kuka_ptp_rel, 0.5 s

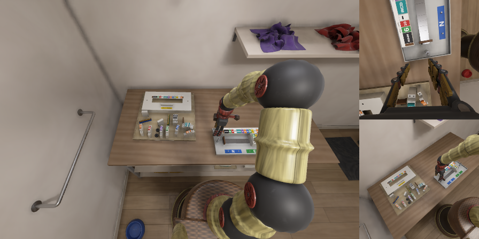R joints 1 12 34 104 -1 30 -88, 513 -15 939, -1 -1 -100, -100 4 0, 56. Torso joints 281. Base. Camera 47 197 1759, 54 4 -84, 8 -100 0

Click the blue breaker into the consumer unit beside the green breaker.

PTP_REL {A1 -15.20, A2 2.90, A3 -0.84, A4 -3.82, A5 0.45, A6 1.49, A7 18.60}
